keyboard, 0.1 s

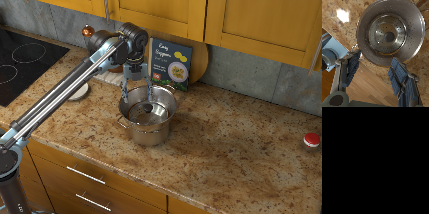R -100 899 985, 0 100 0, 99 0 13, 75. Camera 1182, -1 70 71, 100 1 0

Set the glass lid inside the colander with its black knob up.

esc
